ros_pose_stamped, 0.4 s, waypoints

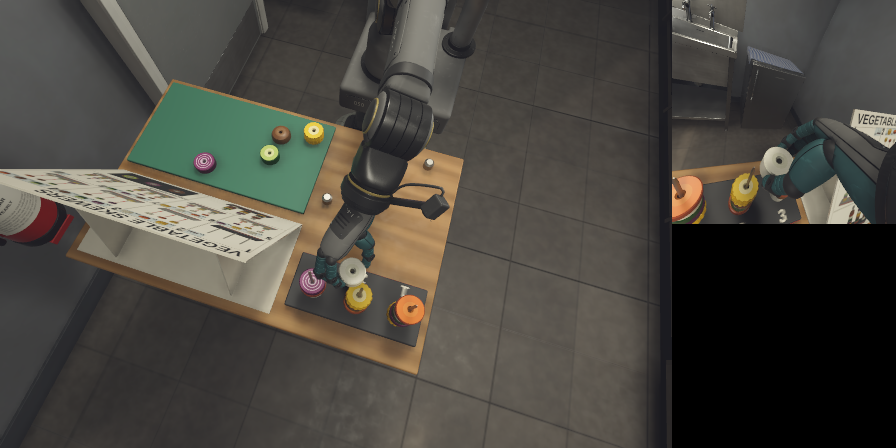R 662 76 199, 24 30 -92, 78 -63 0, 33, tips 13 15 104, 18 61 105, 3 61 105. Base. Camera 771 81 690, -33 -10 -94, -32 95 1
pose: {position: {x: 0.6617, y: 0.0757, z: 0.1987}, orientation: {x: -0.884, y: -0.423, z: -0.177, w: 0.087}}
gripper: {position: 0.0331}
thumb: {thumb_x: 0.0128, thumb_y: 0.0154, thumb_z: 0.1042}
index: {index_x: 0.0180, index_y: 0.0611, index_z: 0.1053}
middle: {middle_x: 0.0030, middle_y: 0.0612, middle_z: 0.1048}
base: {forward: 0.0000, left: 0.0000, turn_left: 0.000}

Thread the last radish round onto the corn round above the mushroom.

pose: {position: {x: 0.6745, y: 0.0964, z: 0.1973}, orientation: {x: -0.876, y: -0.439, z: -0.179, w: 0.089}}
gripper: {position: 0.0186}
thumb: {thumb_x: 0.0138, thumb_y: 0.0291, thumb_z: 0.1014}
index: {index_x: 0.0171, index_y: 0.0525, index_z: 0.1034}
middle: {middle_x: 0.0033, middle_y: 0.0579, middle_z: 0.1039}
base: {forward: 0.0000, left: 0.0001, turn_left: 0.000}
